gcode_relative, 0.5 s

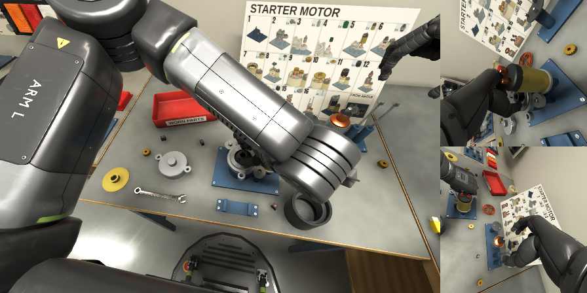R 460 -272 1064, 0 0 -100, 56 83 0, 62, tips 15 8 124, 23 85 125, 6 86 125, -10 40 66, -21 39 59. L 360 0 903, 1 44 -90, -100 -5 -4, 16, tips 15 -26 124, 15 -69 125, 7 -44 67, -10 -41 59, -22 -41 53. Base. Camera 138 11 1268, 53 12 -84, 17 -98 -3

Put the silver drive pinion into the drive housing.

T2 G91 G1 X-0.6 Y0.0 Z15.9 A0.0 B0.0 C0.0 S22.9
T2 M100 (thumb) -1.2 0.9 0.1
T2 M100 (index) -0.6 1.0 -0.2
T2 M100 (middle) -1.0 0.1 2.8
T2 M100 (ring) 0.1 -0.2 2.8
T2 M100 (little) -0.3 0.4 2.6
